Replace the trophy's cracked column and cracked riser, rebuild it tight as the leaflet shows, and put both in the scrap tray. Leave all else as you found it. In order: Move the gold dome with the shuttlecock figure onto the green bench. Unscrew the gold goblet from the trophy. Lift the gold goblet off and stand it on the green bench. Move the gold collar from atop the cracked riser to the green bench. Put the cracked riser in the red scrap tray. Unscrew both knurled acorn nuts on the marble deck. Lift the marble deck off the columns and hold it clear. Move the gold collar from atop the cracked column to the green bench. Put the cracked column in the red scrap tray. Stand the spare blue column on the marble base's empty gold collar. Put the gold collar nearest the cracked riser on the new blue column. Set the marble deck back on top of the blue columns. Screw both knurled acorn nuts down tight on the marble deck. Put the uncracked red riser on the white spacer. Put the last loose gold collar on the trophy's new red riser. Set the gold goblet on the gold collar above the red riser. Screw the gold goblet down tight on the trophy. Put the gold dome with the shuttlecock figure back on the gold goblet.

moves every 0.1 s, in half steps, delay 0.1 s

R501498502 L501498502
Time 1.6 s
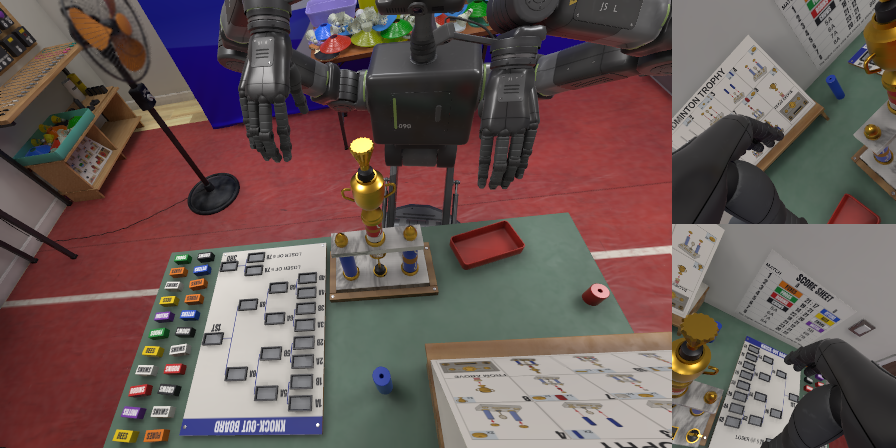C554 R467579355500600500478500402096t515488623i521606624m504606625r487607622l472604602e431574431 L545605351500600500522500598096t515512623i521394624m504394625r487393622l472396602e625584383

R501492504e498502494 L501494504
R502482506e496502482 L501482504e495502487
R502468506498500501500e496496476 L502468506498500501500e490500478
R501458504e500486477 L501458504e489488481
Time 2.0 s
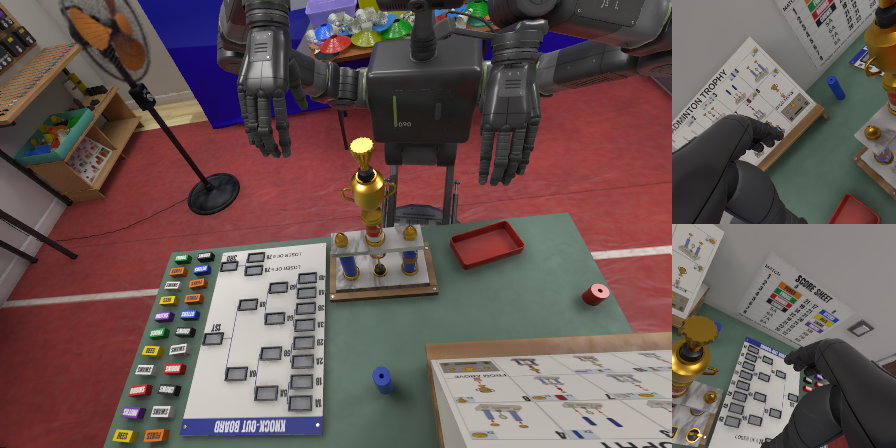C554 R467575356500600499478499402096t515488623i521606624m504606625r487607622l472604602e431574428 L546600352500600500522500598096t515512623i521394624m504394625r487393622l472396602e624584381

R501448504e507476477 L501448504e487478488
R501444504e511472477 L499444504e483474489
R501450504e509470484 L499450503e487472492
R501456502e506470487 L500456500e492472494
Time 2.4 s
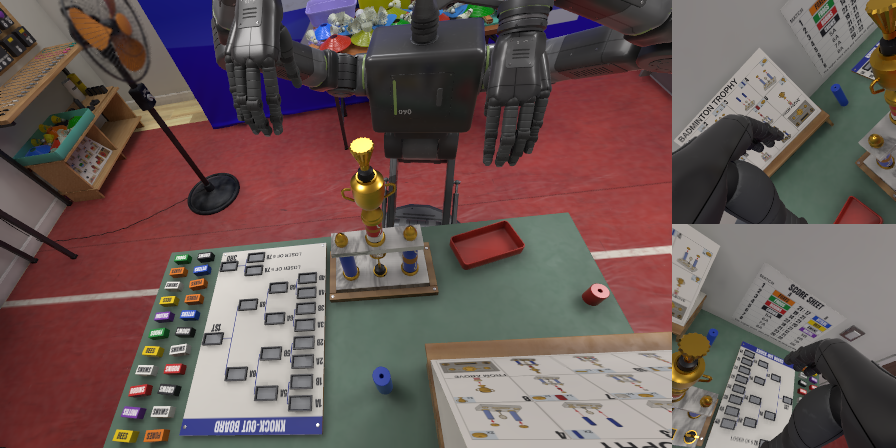C554 R467565356500600499478499402096t515488623i521606624m504606625r487607622l472604602e433568424 L545590352500600500522500598096t515512623i521394624m504394625r487393622l472396602e621578379

R500458500e505470490 L500460500e494472496
R500458500e507470489 L501458502e494470496
R501462502e505472490 L501462502e494472496
R501462502e505472490 L501462502e494472494
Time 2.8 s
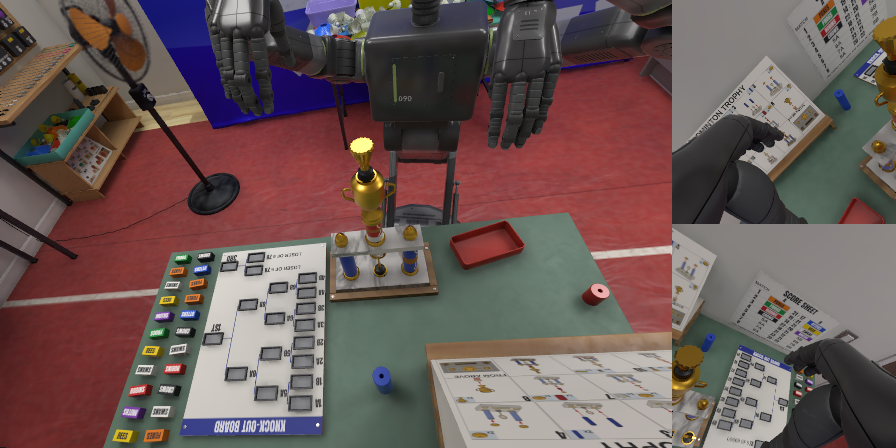C554 R467556356500600500478500402096t515488623i521606624m504606625r487607622l472604602e434562422 L545582352500600500522500598096t515512623i521394624m504394625r487393622l472396602e620572378

R501460502e505470490 L501460502e494472494
R500460500e506470487 L501458502e491472493
R501458502e507472485 L500458500e490474491
R501460502e506472485 L501460502e490474491
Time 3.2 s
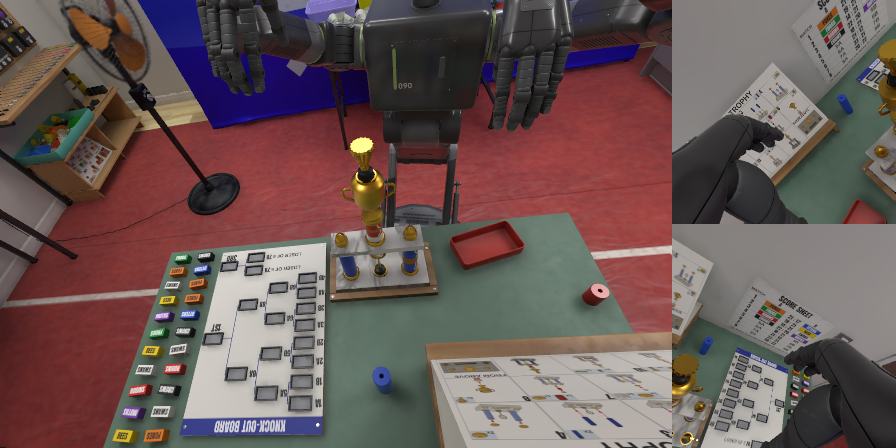C554 R467547356500600500478500402096t515488623i521606624m504606625r487607622l472604602e435556419 L545572351500600500522500598096t515512623i521394624m504394625r487393622l472396602e618566376

R501464502502500499500e505474483 L501462502e490476489
R501470502e499478485 L501470502e492482488
R501480502e499486492 L501482502e489494487
Le490506491
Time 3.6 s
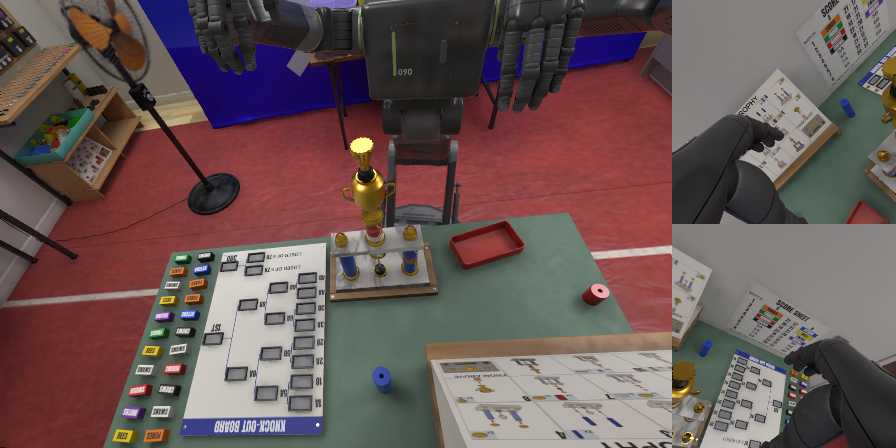C554 R467542355500600500478500402096t515488623i521606624m504606625r487607622l472604602e435551416 L545567351500600500522500598096t515512623i521394624m504394625r487393622l472396602e616563374

L501498504502500499500
hold
hold
hold
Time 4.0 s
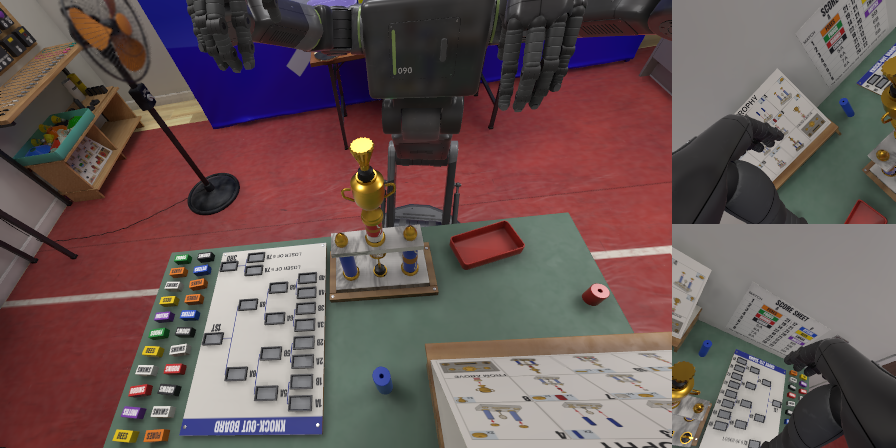C554 R467542355500600501478501402096t515488623i521606624m504606625r487607622l472604602e435552416 L545567351500600501522499598096t515512623i521394624m504394625r487393622l472396602e616564373

R501498502 B501497502
B503489508
B506476518
B510464527
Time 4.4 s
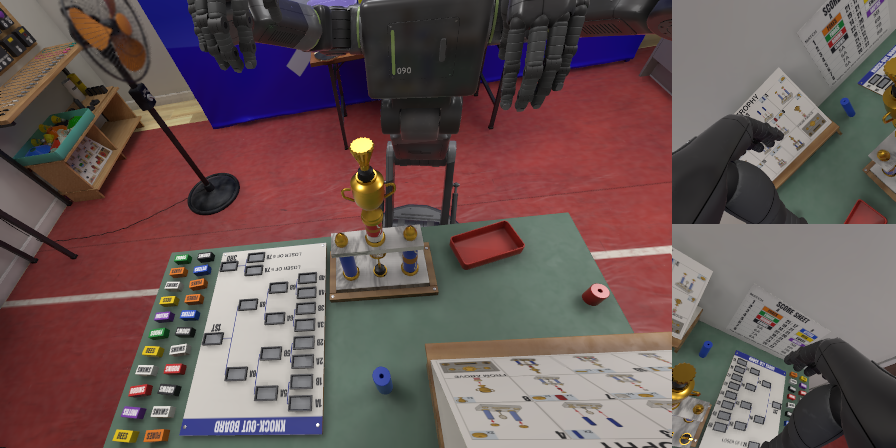C554 R467542353499600501481500402096t515488623i521606624m504606625r487607622l472604602e431552414 L545567351499600501519500598096t515512623i521394624m504394625r487393622l472396602e613564375

B513454533
B515448537
B515447538
B515449537
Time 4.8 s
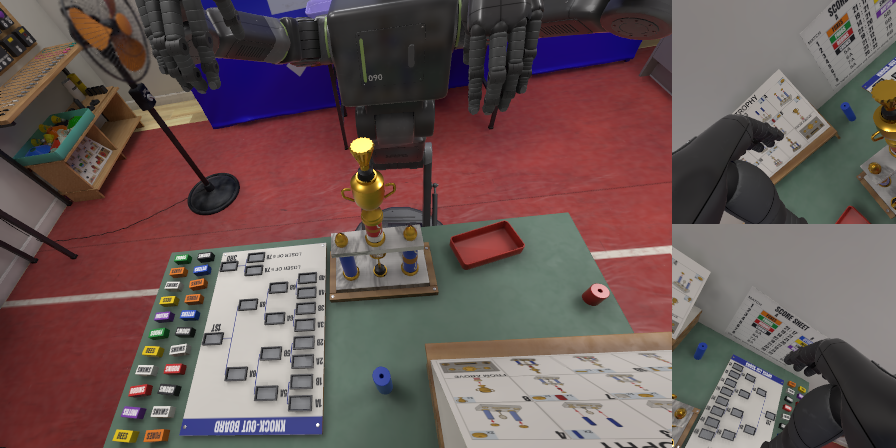C554 R452542345501600500491501400096t515488623i521606624m504606625r487607622l472604602e414552401 L531567351500600500509500600096t515512623i521394624m504394625r487393622l472396602e599563382

B513455533
B510465527
B506477518
B503489508
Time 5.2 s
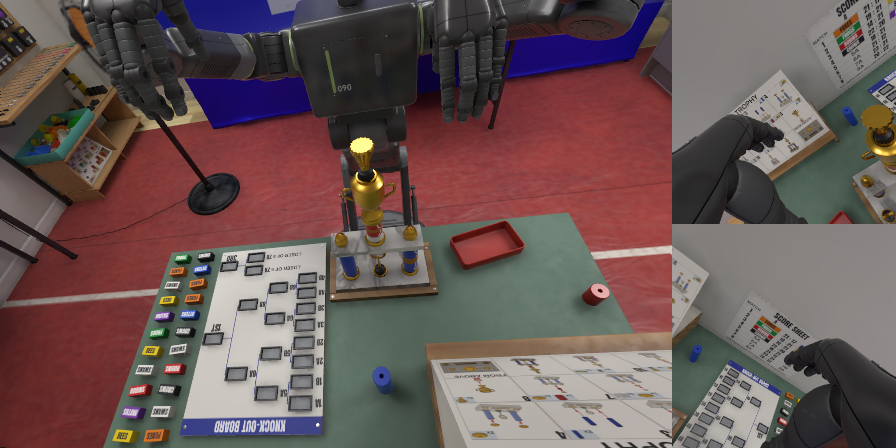C554 R446542336501600501500501400096t515488623i521606624m504606625r487607622l472604602e404551390 L524567349500600501500499600096t515512623i521394624m504394625r487393622l472396602e590564387

hold
hold
hold
hold
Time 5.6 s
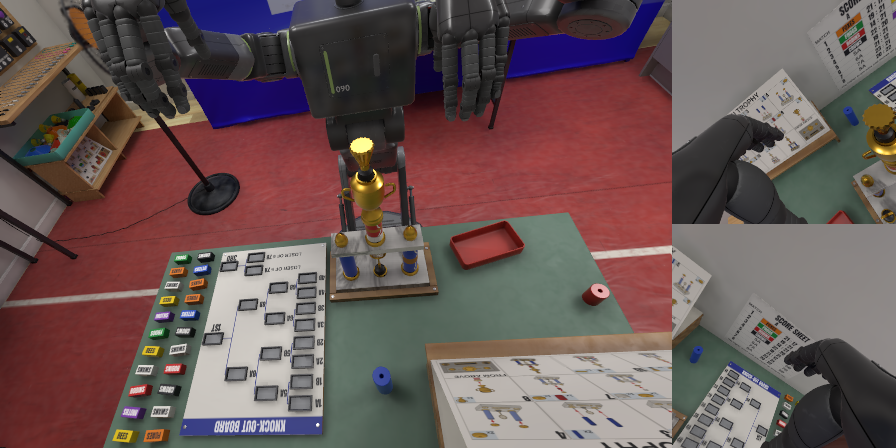C554 R449542337500600500500500400096t515488623i521606624m504606625r487607622l472604602e403551390 L526567350499600500500500600096t515512623i521394624m504394625r487393622l472396602e589564387

hold
hold
hold
hold
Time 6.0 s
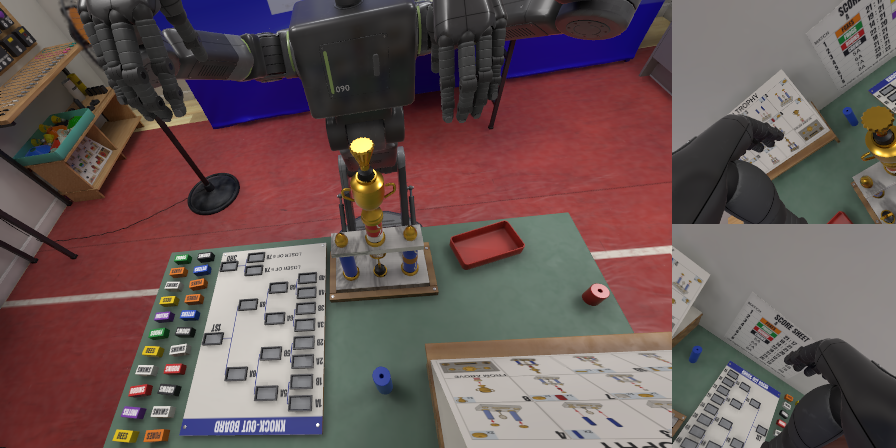C554 R447542336500600501500501400096t515488623i521606624m504606625r487607622l472604602e403552390 L524567350500600501500499600096t515512623i521394624m504394625r487393622l472396602e589564386

hold
hold
hold
Li498500500m500512501r500507501l500501500
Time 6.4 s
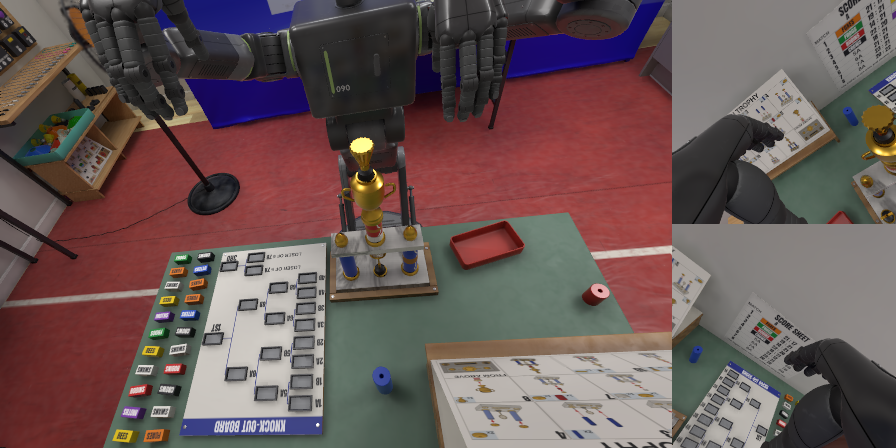C554 R447542337500600501500501400096t515488623i521606624m504606625r487607622l472604602e403552390 L525567350500600501500499600096t515512623i521394624m504394625r487393622l472396602e589564386

Li496500500m500543488r500533498l502518507
Li495500500m501558464r502561474l505549500
Lm502542455r502553453l507562474
Li498500500m502518467r504528453l505542454
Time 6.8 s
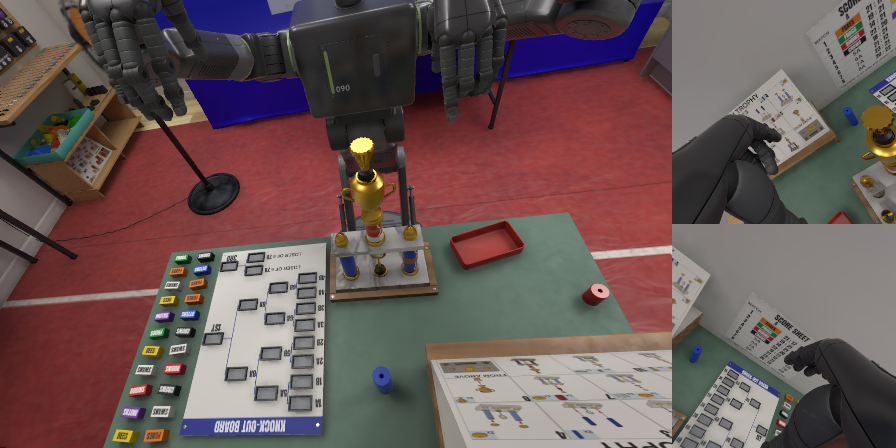C554 R447542337500600501500501400096t515488623i521606624m504606625r487607622l472604602e403552390 L525567350500600501500499600072t515512623i516396624m505454585r490458585l477457590e589564386

Lm501504486l503513462
Lm500502493l501500483
Lr500500495l501500494
R496502504500496500500 L494504501500502502500t500495501i500504501m500500497l500500496
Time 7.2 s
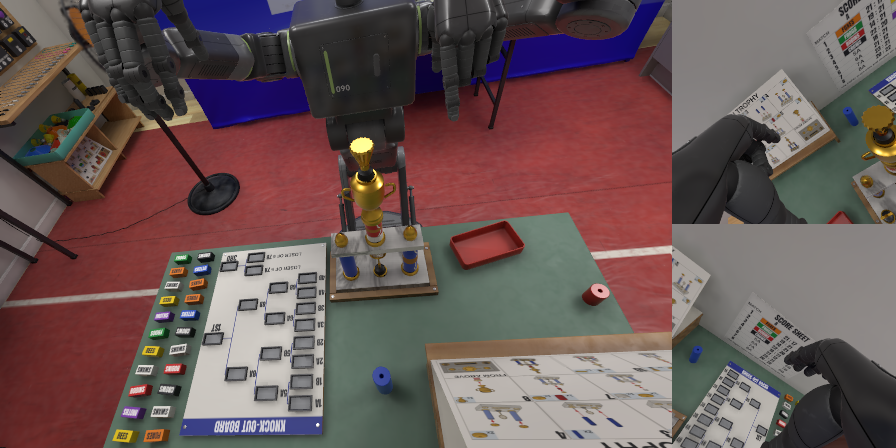C554 R447542337500600501500501400096t515488623i521606624m504606625r487607622l472604602e403551390 L525567350500600501500499600072t515512623i515394624m506457576r490460569l479461562e589564386

R487510510500490500500e473506511 L486514498501504508500e511504505
R478518517500482500500e454512521 L475526493502508516500t500495501i500504501r500500499e519506510
R467526524500474500500e441520527 L464536488503510524500i500503501e525514511
R463532526500468500500e437528530 L456546487503512528500e520532500
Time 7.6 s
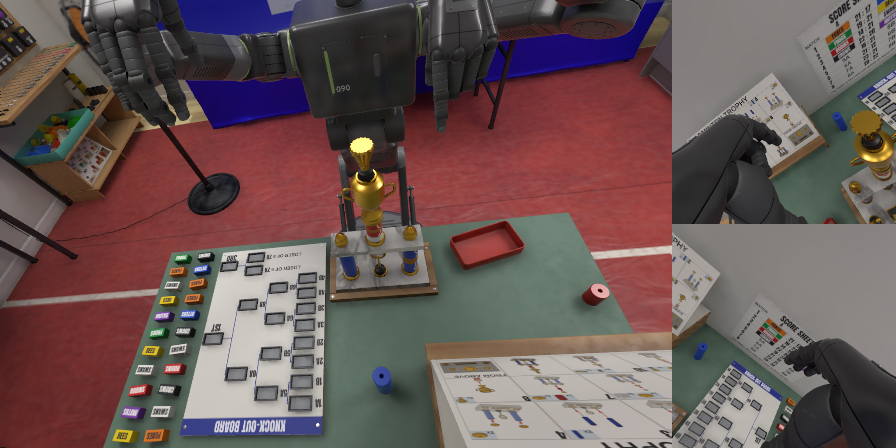C554 R442547340500600501515501401096t515488623i521606624m504606625r487607622l472604602e395554393 L518574347487599503507498600063t515506624i515400625m506456574r490460566l478461559e592565388

R461534527500466500500e437530532 L454550485503514530500
R461534525500464498500e441534531 L454550483503514530500
R463536525500464498500e447538526 L454550483503514530500e504570483
R463536527500466500500 L456550483502514530500
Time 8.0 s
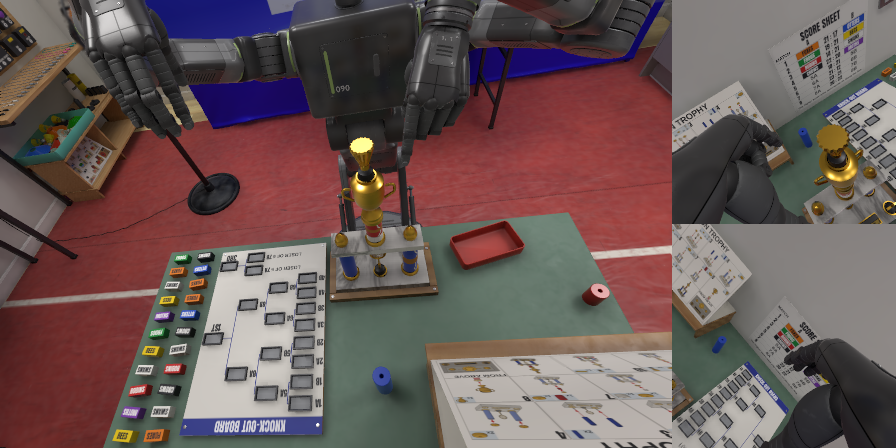C554 R435554344500600500538500407096t515488623i521606624m504606625r487607622l472604602e382561400 L509584344469595507516498599062t515506624i515401626m506456574r490460566l478461559e594577385

R463534528500466500500 L458548485501514530500
R465532528500466500500 L464542488503512526500
R463532526500466500500 L473530493502508518500
R463532526500466500500 L483518496501504512500
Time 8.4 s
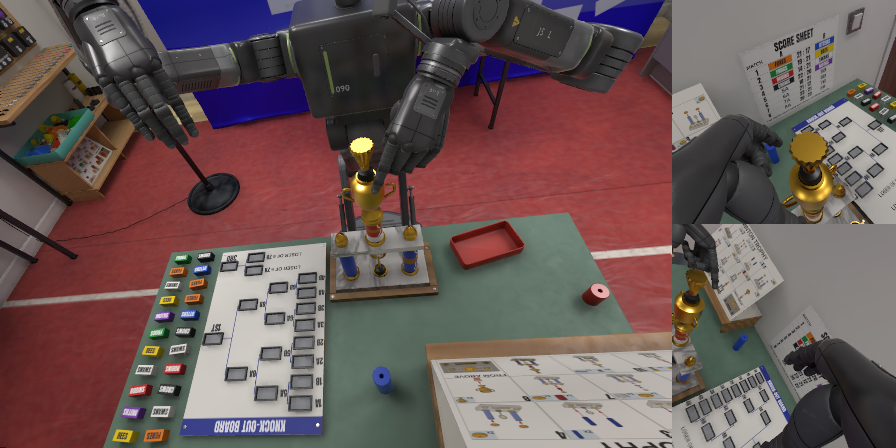C554 R425563350500600500562500422096t515488623i521606624m504606625r487607622l472604602e374570405 L499593341453587513525499597062t515506624i515401626m506456574r490460566l478461559e594589383

R465532526500468500500
R470528522500472500500
R478520517502478500500
R489512511502486500500
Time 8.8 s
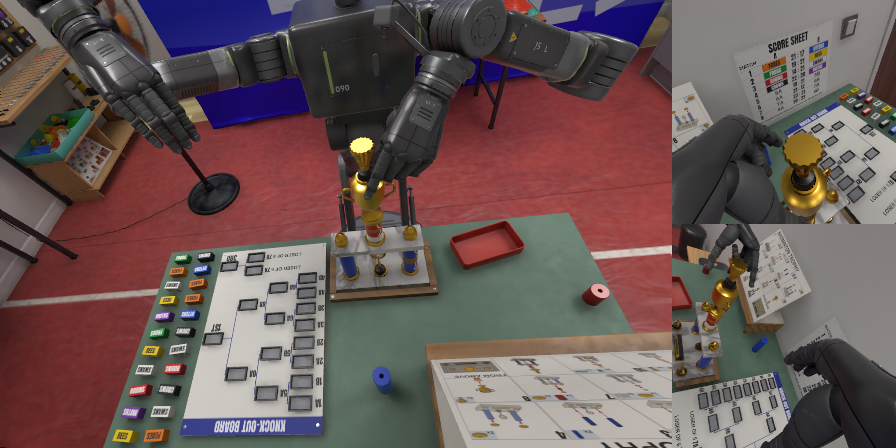C554 R419568354500600500576500435096t515488623i521606624m504606625r487607622l472604602e369576409 L499594341452587513525500597062t515506624i515401626m506456574r490460566l478461559e594590383

R497504506
hold
hold
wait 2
R504496504 L502496504
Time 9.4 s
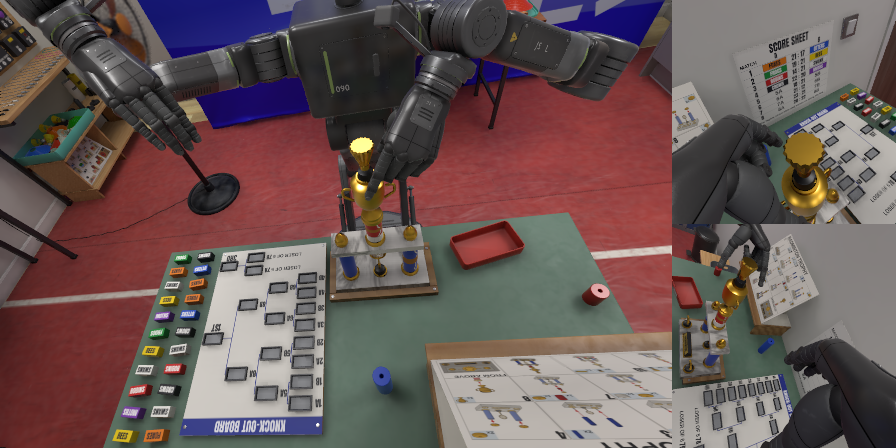C554 R419569354500600500577500436096t515488623i521606624m504606625r487607622l472604602e368577409 L499594341452587513525500597062t515506624i515401626m506456574r490460566l478461559e594590383

R505496505
hold
L504498504
hold
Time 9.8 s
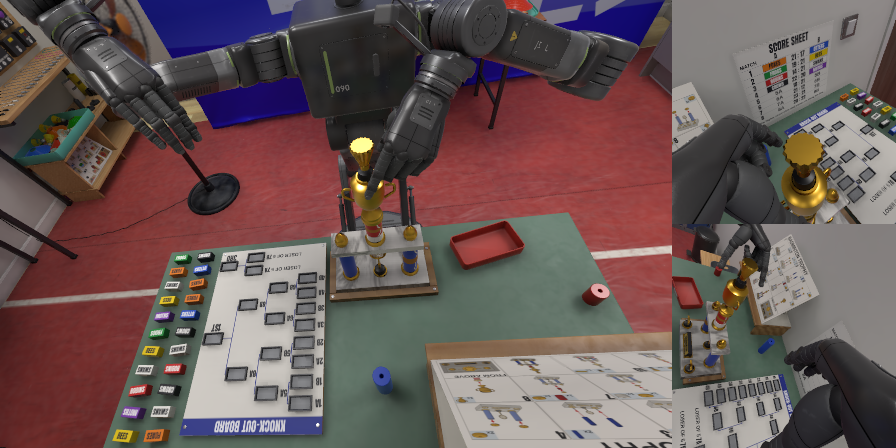C554 R419569355500600500577500436096t515488623i521606624m504606625r487607622l472604602e368577409 L499593341452587513525500597062t515506624i515401626m506456574r490460566l478461559e594590383

L500500504t500498500i500501500
L493514505t500495500i500504500
L485530506t500495500
L483534508t500495500i500503500
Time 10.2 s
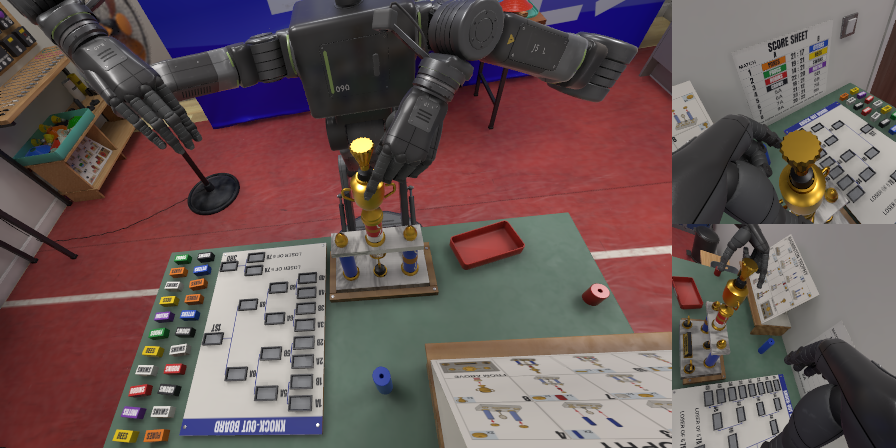C554 R419569355500600500577500436096t515488623i521606624m504606625r487607622l472604602e368577409 L497598342452587513525500597055t515501624i515405626m506456574r490460566l478461559e594592383

L485528508t500495500i500503500
L491516505t500495500i500503500
L496502504t500495500i500503500
Lt500495500i500503500
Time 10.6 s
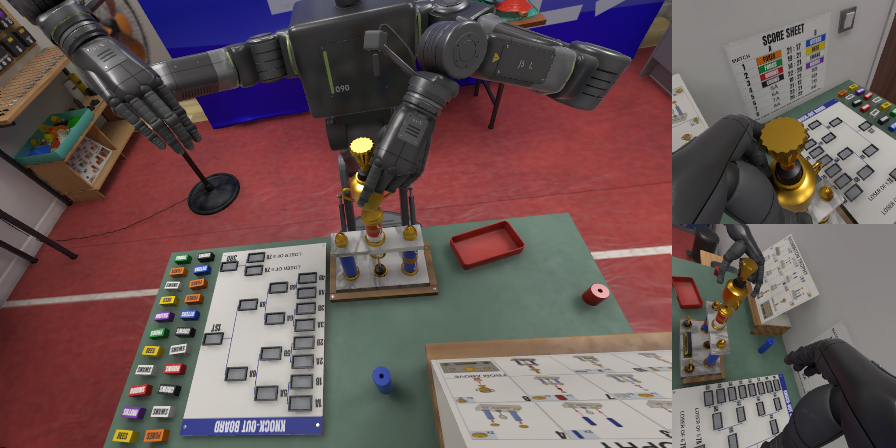C554 R419569355500600500577500436096t515488623i521606624m504606625r487607622l472604602e368577409 L495601342452587513525500597048t515496624i516408626m506456574r490460566l478461559e593594382

Lt500496500
L504498502t500496500i500503500
Lt500496500
L502500502t500496500i500503500
Lt500496500
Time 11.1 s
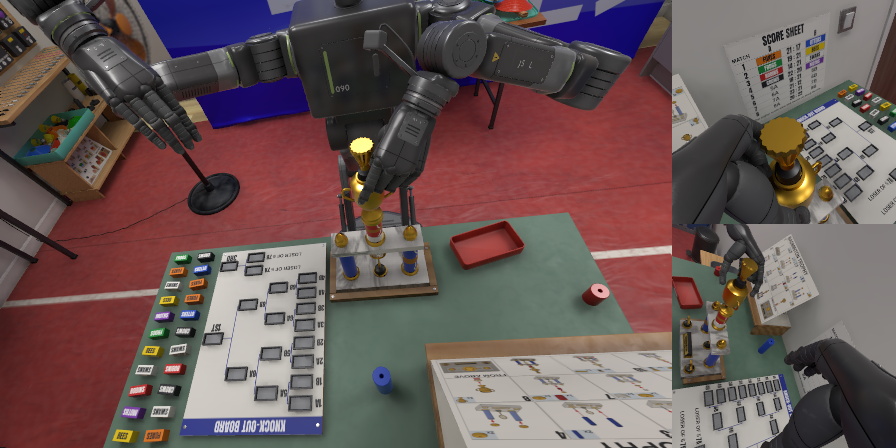C554 R419569355500600500577500436096t515488623i521606624m504606625r487607622l472604602e368577409 L495601342452587513525500597041t515490624i516412626m506456574r490460566l478461559e593594383

Lt500497500i500503500
Lt500502500
Li500503500
Li500503500
Li500503500
Li500503500
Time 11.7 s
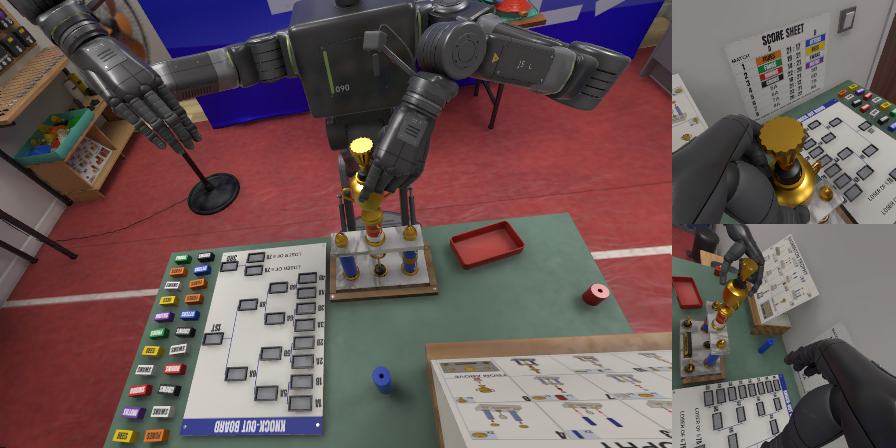C554 R419569355500600500577500436096t515488623i521606624m504606625r487607622l472604602e368577409 L495601342452587513525500597039t515491624i516418626m506456574r490460566l478461559e593594382

Li500504500
Lt500497500i500502500
Lt500490499i500508499m500500498r500500498l501500499
Lt501482498i501516497m500500497r500500497l501500497
Lt501477497i502522496m500500497r500500497
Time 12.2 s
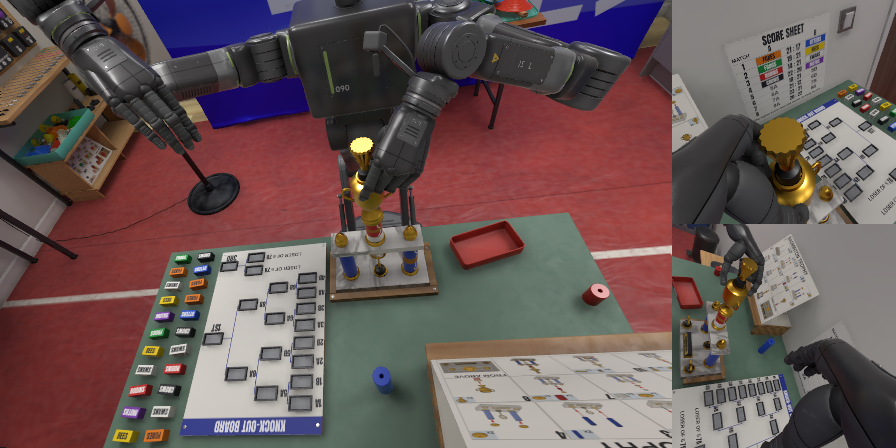C554 R419569355500600500577500436096t515488623i521606624m504606625r487607622l472604602e368577409 L495601342452587513525500597035t515488624i515420625m506456573r490460565l479461558e593594382

Lt501479497m500500497r500500497l501500497
Lt501476496i502524495m500500497r500500497
L504486502m500500497r500500497l501499498
L504464500m500500497r500500497l500500498
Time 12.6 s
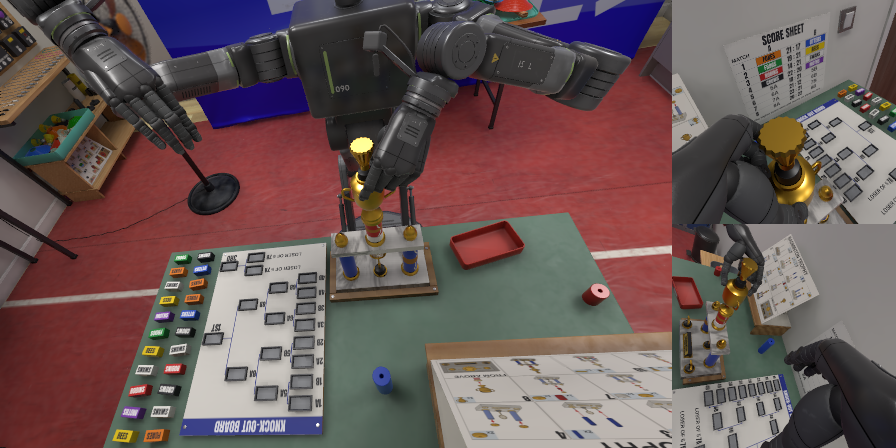C554 R419569355500600500577500436096t515488623i521606624m504606625r487607622l472604602e368577409 L495600342452587513525499597034t514487624i515420625m506456569r490460561l479461555e593594382

L510450485t502476496m500500497l500500498
L521454455t503476496m500500497r500499497l500500498
L532472430
L543498416m500500497l500499499
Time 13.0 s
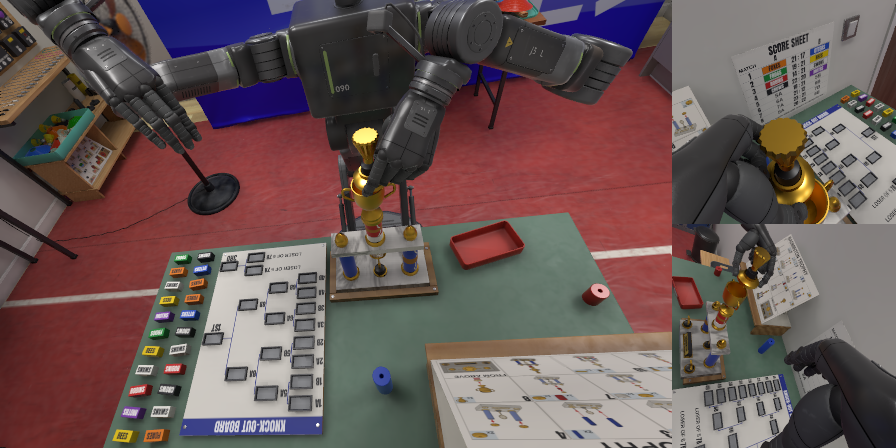C554 R419569355500600500577500436096t515488623i521606624m504606625r487607622l472604602e368577409 L499592331452587513526499597034t515487624i515421625m506456565r490460558l479460552e590590381

L549528422
L552558446m500499498r500499499l500499499e522534514
L553578472e533544522
L551588490e540548530
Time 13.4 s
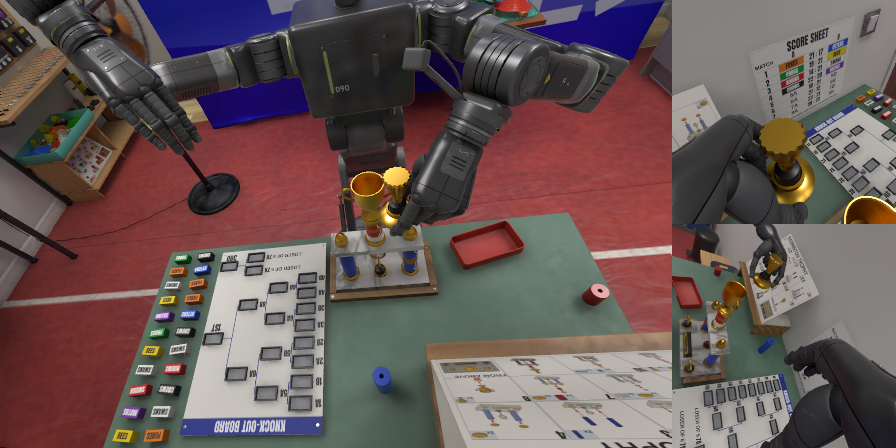C554 R419569354500600500577500436096t515488623i521606624m504606625r487607622l472604602e368577410 L508604320452587514526499597034t515487624i515421625m506455563r490459557l478459551e594597383

L546592497r499499499l500499499e538548532
L546594497
L546594497
L546592497
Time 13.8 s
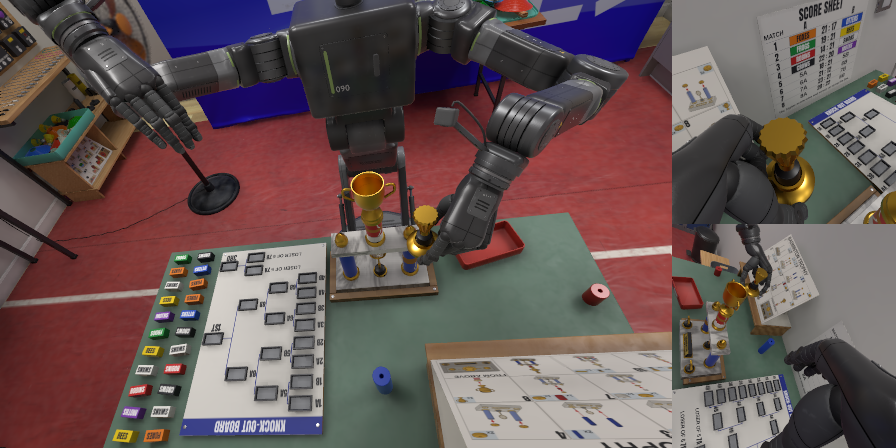C554 R419569355500600500577500436096t515488623i521606624m504606625r487607622l472604602e368577409 L519627319452587513526500597034t515487624i515421625m506455562r490458556l478458551e601607390

L546592497
L546592497
L546592499
L546592499e515530528
